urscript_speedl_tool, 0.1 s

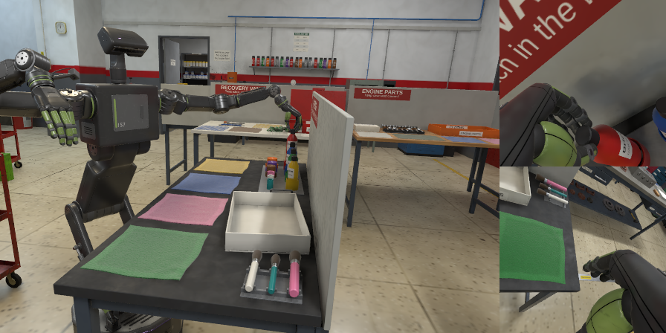R -509 177 918, 0 100 0, 78 0 -62, 96, tips 15 -12 123, 21 106 124, 4 106 125, -13 107 122, -28 104 102. L 235 256 1756, 1 100 0, -100 1 8, 18, tips 14 -30 124, 21 -64 126, 4 -62 126, -12 -56 122, -28 -58 110. Base. Camera 481, 1 25 97, 100 -4 0

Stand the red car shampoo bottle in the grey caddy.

speedl(in_tool([0.000, 0.000, 0.000, 0.00, 0.00, 0.00]), a=5) # right
rq_move(0) # right
set_thumb([0.000, 0.000, 0.000]) # right
set_index([0.000, 0.000, 0.000]) # right
set_middle([0.000, 0.000, 0.000]) # right
set_ring([0.000, 0.000, 0.000]) # right
set_little([0.000, 0.000, 0.000]) # right
speedl(in_tool([0.004, -0.003, 0.044, -0.02, 0.04, 0.00]), a=5) # left
rq_move(247) # left
set_thumb([0.000, 0.000, 0.000]) # left
set_index([0.000, 0.000, 0.000]) # left
set_middle([0.000, 0.000, 0.000]) # left
set_ring([0.000, 0.000, 0.000]) # left
set_little([0.000, 0.000, 0.000]) # left
set_base([0.000, 0.000, 0.00])
